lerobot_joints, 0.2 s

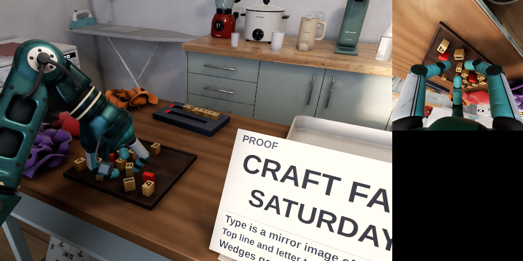R joints -11 -10 144 -42 -108 -102, 360 -15 73, 37 8 -92, -16 99 2, 33, tips 0 -25 152, 22 12 152, -21 12 152. Torso joints 690. Base. Camera 1 -355 406, 79 39 -47, 45 -89 2
{"j1.pos": -11.2, "j2.pos": -10.4, "j3.pos": 144.1, "j4.pos": -42.0, "j5.pos": -107.6, "j6.pos": -102.2, "grip.pos": 22, "thumb_x.pos": 0.0, "thumb_y.pos": -25.0, "thumb_z.pos": 152.0, "index_x.pos": 21.5, "index_y.pos": 12.4, "index_z.pos": 152.1, "middle_x.pos": -20.9, "middle_y.pos": 12.1, "middle_z.pos": 152.2, "t1.pos": 689.8, "forward.pos": 0.0, "left.pos": 0.0, "turn_left.pos": 0.0}

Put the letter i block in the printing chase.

{"j1.pos": -11.2, "j2.pos": -11.2, "j3.pos": 139.9, "j4.pos": -41.1, "j5.pos": -103.9, "j6.pos": -98.8, "grip.pos": 22, "thumb_x.pos": 0.0, "thumb_y.pos": -25.1, "thumb_z.pos": 152.0, "index_x.pos": 21.2, "index_y.pos": 12.5, "index_z.pos": 152.2, "middle_x.pos": -21.3, "middle_y.pos": 12.0, "middle_z.pos": 152.3, "t1.pos": 689.8, "forward.pos": 0.2, "left.pos": 0.0, "turn_left.pos": 0.0}
